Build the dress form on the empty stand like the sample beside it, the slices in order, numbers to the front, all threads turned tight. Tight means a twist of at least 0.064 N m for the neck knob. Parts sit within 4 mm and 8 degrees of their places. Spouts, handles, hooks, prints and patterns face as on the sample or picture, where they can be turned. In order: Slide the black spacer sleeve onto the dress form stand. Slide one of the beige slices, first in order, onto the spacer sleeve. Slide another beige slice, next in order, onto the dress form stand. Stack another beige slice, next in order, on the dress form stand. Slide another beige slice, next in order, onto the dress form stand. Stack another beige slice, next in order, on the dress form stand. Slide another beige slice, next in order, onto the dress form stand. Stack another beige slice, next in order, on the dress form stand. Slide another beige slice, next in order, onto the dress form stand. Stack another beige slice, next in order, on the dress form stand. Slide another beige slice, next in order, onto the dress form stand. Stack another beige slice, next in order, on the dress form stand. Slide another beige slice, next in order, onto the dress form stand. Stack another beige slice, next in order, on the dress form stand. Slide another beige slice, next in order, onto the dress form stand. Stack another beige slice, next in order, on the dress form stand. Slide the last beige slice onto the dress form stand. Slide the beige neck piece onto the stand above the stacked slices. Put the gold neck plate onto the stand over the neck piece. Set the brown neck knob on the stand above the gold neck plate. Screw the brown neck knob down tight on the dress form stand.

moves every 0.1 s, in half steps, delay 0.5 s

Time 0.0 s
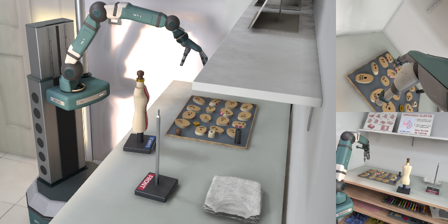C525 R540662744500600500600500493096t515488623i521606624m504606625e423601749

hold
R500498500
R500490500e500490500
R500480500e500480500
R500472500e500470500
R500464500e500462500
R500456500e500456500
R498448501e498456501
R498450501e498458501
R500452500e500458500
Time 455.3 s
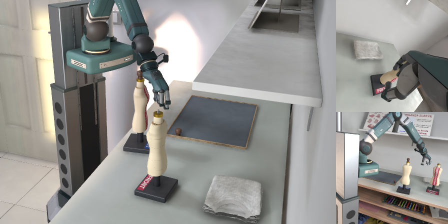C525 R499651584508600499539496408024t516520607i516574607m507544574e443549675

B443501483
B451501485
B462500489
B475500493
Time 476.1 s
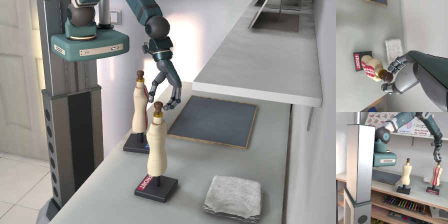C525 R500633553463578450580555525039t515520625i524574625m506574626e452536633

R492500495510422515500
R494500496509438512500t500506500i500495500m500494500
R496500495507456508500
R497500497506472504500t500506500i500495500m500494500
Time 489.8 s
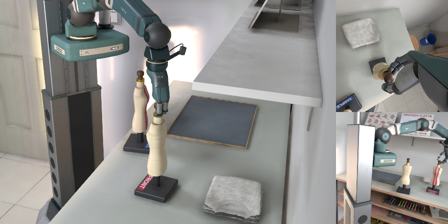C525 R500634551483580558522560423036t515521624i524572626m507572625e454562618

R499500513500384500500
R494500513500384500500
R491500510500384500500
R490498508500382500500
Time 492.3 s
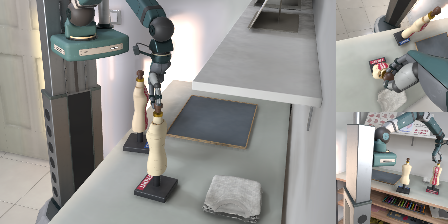C525 R499634553502580440498560580022t515529624i524565626m506567626e455543629

R506500487500618500500
R503498486497618499500
R501498485497616499500
R499498485500616500500
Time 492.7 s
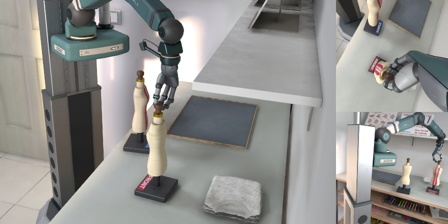C525 R500634553460580455553560560022t515529624i524565626m506567626e458550626

R495498487500618500500
R491498488500618500500
R490498491497616499500
R488498492497616499500
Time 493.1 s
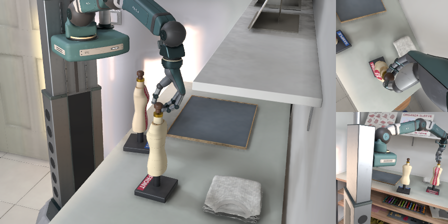C525 R501634552440580501580560498022t515529624i524565626m506566626e459561621

R487498494500618500500
R486498497500616500500
R485498501500616500500
R486498503500618500500
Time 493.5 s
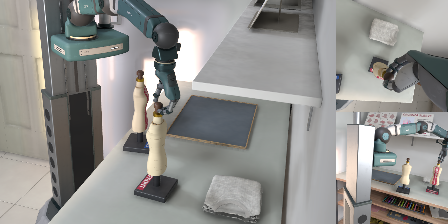C525 R501634551462580547550561438022t515528624i524565626m506566626e457566618

R488498507500618500500
R490498508500616500500
R491498510500616500500
R494498513500616500500
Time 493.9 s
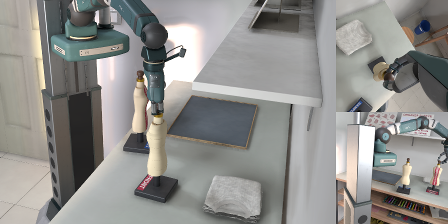C525 R500634551511580559486560422022t515528624i524564626m506566626e452557618

R497498514500618500500
R500498513500618500500
R503498514500616500500
R504498511500598500500
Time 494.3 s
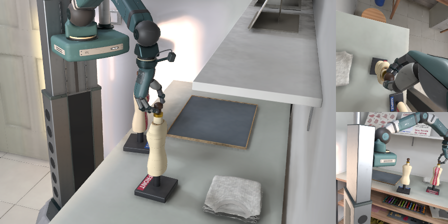C525 R499634551555580524427560468022t515528624i524564626m506566626e449545624

R505498507500568500500
R503498503500536500500
hold
hold
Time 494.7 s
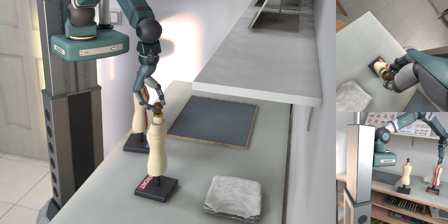C525 R499634552557580479425560527022t515528624i524564626m506566626e449540627

R500498500501500502500
hold
R502498499500500500500
R499498498500492500500t500503499i500497499m500498499
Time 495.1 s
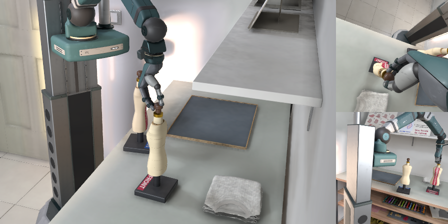C525 R499634552543579457443561556022t515528624i524565626m506566626e451539629

R499498498500478500500t500499500i500499500m500499500
R498498494500450500500t500497500i500502500m500502500
R497498491500416500500t500495500i500504500m500504500
R497500486500392500500t500494500i499507499m500506499
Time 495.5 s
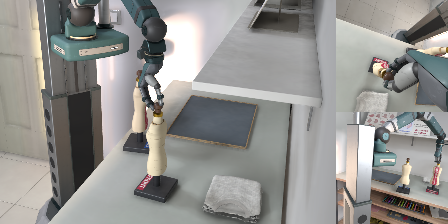C525 R499634552543580458443560556022t515528624i524565626m506566626e451540629

R497502486500384500500i499506499m500505499
R500502487500382500500i500503500m500502500
R505500490500382500500
R507500491500384500500i500499500
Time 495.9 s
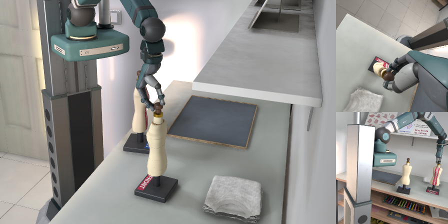C525 R499634552553580470430560539026t515527624i524567626m506569626e450540629

R510500492500384500500
R512500493500384500500
R513500495500382500500
R513500500500382500500
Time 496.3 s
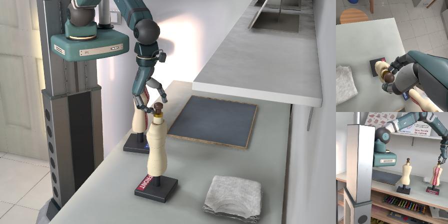C525 R499634551554580526428560465036t515522624i524573626m506573625e449545624

R513500501499382498500
R512500504499384498500
R511500507500384500500
R508500510500382500500
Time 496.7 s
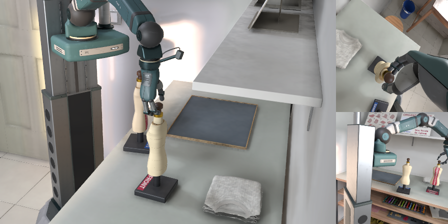C525 R500634551515580559479560423036t515521624i524572625m506573626e452555619

R507500512500382500500
R505498513500384500500
R501500515500384500500
R499500513500382500500
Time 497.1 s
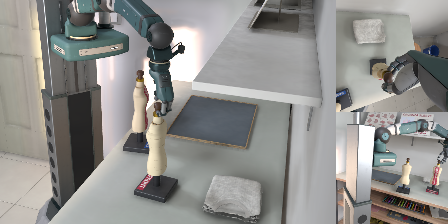C525 R501634551466580549545560434036t515521624i524572625m506573626e456565617

R496500512500382500500
R493498511500384500500
R491498510500384500500
R488498509500384500500
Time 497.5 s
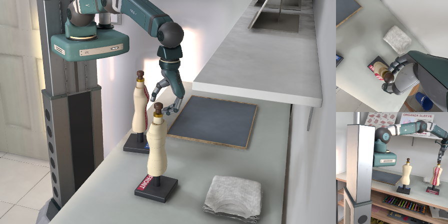C525 R501634552440580506580560492036t515521624i524572625m506573626e459562620

R488500507501384502500
R488500502501384502500
R487500499500384500500
R489500498500400500500t500504500i500495500m500495500
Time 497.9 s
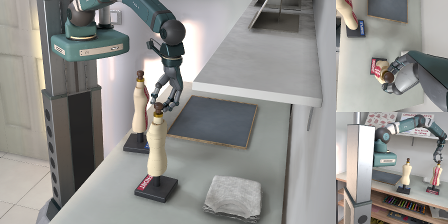C525 R500634553457580458557560555036t515521624i524572625m506573626e458551625

R493500498500432500500
R497500499500464500500t500504500i500495500m501494499
Rt500503500i500495500m501494499
Rt500503500i500495500m500495500
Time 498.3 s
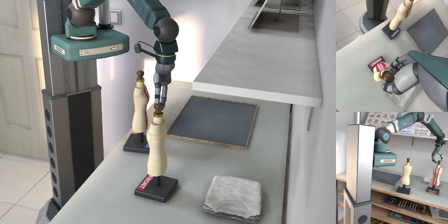C525 R499634553504580440495561579036t515521624i524572625m506573626e454543629

R499498498t500503500i500501500m500501500
Rt500504501i500501500m500501500
R501498497500508500500t500501500i500497499m500497499
R503500501500520500500t500504499i499493499m500494499
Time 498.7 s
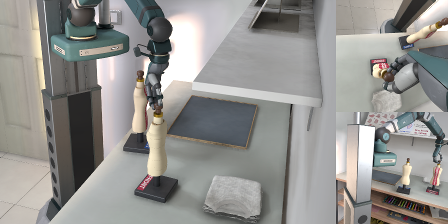C525 R499634553523580444469561573026t515526624i524567625m507567625e453541630

R505500502500548500500m500493498
R509500501500584500500t501505498
R513500500500608500500
R514498497500616500500m499495499
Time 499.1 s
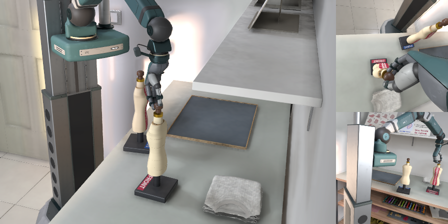C525 R499634552522580444471561574024t515529625i524567626m507568626e453541629

R512498493500616500500
R512498491500616500500
R509500490500616500500
R506500487500616500500
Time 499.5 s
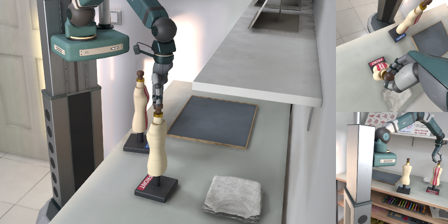C525 R500634553490580441514560579022t515528624i524565626m507566626e456545628

R503500486500616500500
R501498485497616499500
R497498486497614499500
R495498487500614500500
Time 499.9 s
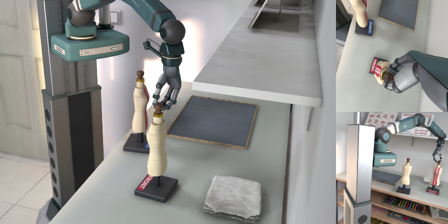C525 R500634553452580464564560548022t516529624i524566626m506566626e458552625

R491500488500616500500
R490500491500616500500
R489498493500616500500t499505499
R487498494500616500500
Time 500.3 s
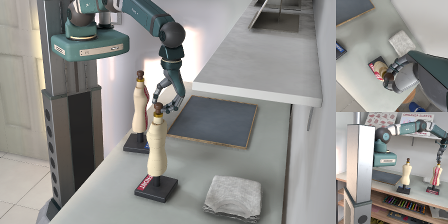C525 R501634552441580513578560483022t516528624i524565626m506566626e459563620

R486498497498616501500
R485498501497614499500
R486498503500616500500
R488498507500616500500
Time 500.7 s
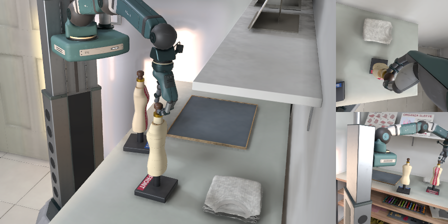C525 R501634551471580553538561430022t516528624i524565626m506566626e456565617

R490498508500616500500
R492498512500616500500
R494498513500614500500
R498498511500614500500
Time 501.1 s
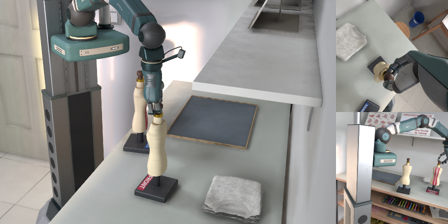C525 R500634551521580556472560425022t515528624i524565626m506566626e451555619

R500498511500598500500
R501498508500566500500
R501498504500536500500
hold
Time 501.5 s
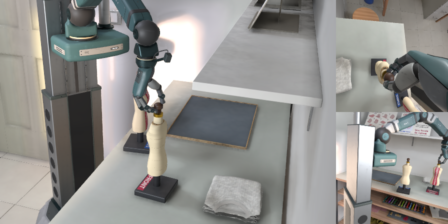C525 R499634551558580515423560480022t514528624i524565626m506566626e449543625

hold
hold
Rt501508498i499494498m500494497
R502500499500502500500t502510498i499493498m500492497
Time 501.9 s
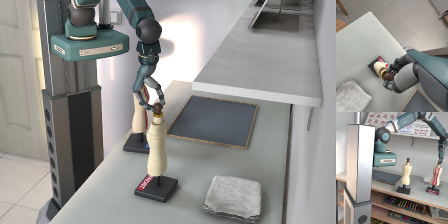C525 R499634552558580483423560522022t514528624i524565626m506566626e449540628

R501500502500510500500
R501498504500524500500m500492497
R504498505500548500500
R505498507500566500500
R504498505500556500500
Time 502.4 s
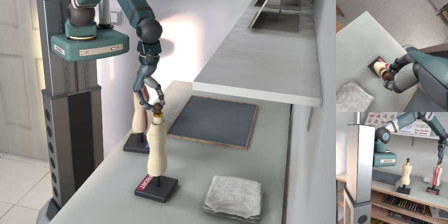C525 R499634552558580482424560523021t514529624i524565626m506566626e449540628

R503498503500536500500
R503498501500518500500
hold
hold
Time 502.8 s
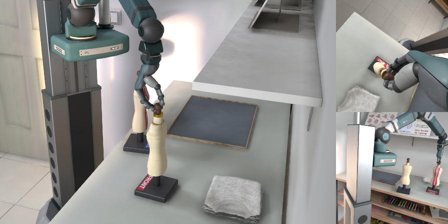C525 R499634552552580468432561541021t515529624i524565626m506566626e450540629

R499498496501484502500t501507498i499494498m500494497
R498498494501464502500t500502499i500498499m500498499
R497498491500432500500t500499500i500501500m500501500
R496500489500402500500t500496500i500503500m500503500
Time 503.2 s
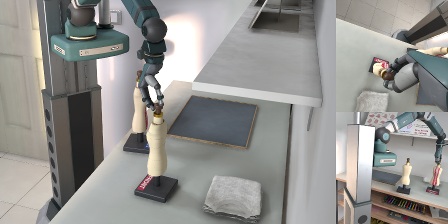C525 R499634552543579457444561556021t515529624i524565626m506566626e451539629

R497500486500386500500t500494500i500504500m500504500
R501500487500384500500t500493500i500507499m500505499
R504500488500382500500t500496501i500504500
R505500490500382500500m500501500
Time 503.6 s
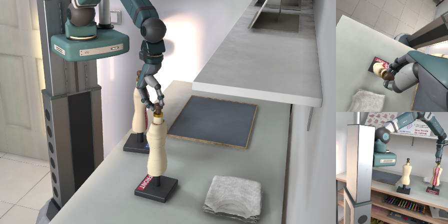C525 R499634552553580471430560539023t515529624i524566626m506568626e450540628

R507500491500384500500
R510500492500384500500
R513500495500384500500
R515500499500382500500
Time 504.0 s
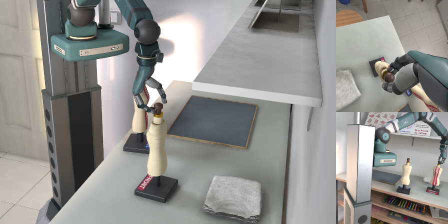C525 R499634551559580514422560482034t515523624i524572625m506572625e449543626

R513500501500382500500
R512500504499382498500
R511500507500384500500
R510500509500384500500
